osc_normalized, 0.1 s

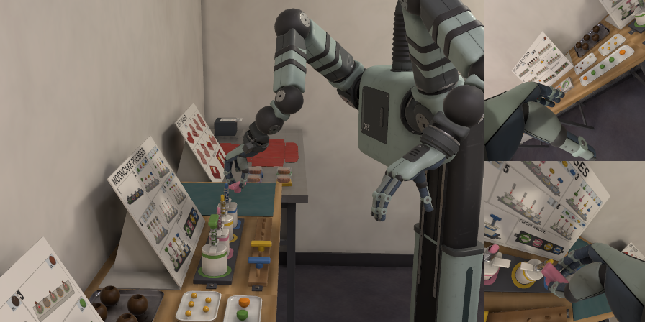R 462 -101 162, 0 1 -100, 59 -80 0, 15, tips 13 25 105, 21 52 106, 6 53 106, -8 36 47. L 307 471 273, 0 0 -100, -100 0 0, 81, tips 13 10 103, 18 -89 104, 3 -89 105, -11 -90 102. Base. Camera 805 1329 625, -23 -94 -26, -97 25 -2

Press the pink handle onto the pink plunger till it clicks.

[0.048, 0.050, 0.023, 0.001, -0.001, 0.114, 0.99, 0.000, 0.000, 0.000, 0.000, 0.000, 0.000, 0.000, 0.000, 0.000, 0.000, 0.000, 0.000, 0.000, 0.000, 0.000, 0.000, 0.000, 0.000, -1.00, 0.000, 0.000, 0.000, 0.000, 0.000, 0.000, 0.000, 0.000, 0.000, 0.000, 0.000, 0.000, 0.000, 0.000, 0.000]
